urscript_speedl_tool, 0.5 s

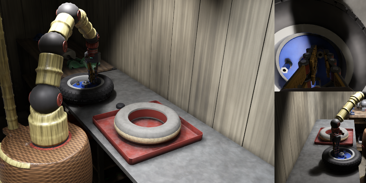R -264 739 1781, 0 100 0, 97 0 -23, 16. Base. Camera 849, 1 42 91, 100 -3 0

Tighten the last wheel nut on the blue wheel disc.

speedl(in_tool([0.000, 0.001, 0.001, 0.00, 0.01, 2.18]), a=5)
rq_move(254)
set_base([0.000, 0.000, 0.000])
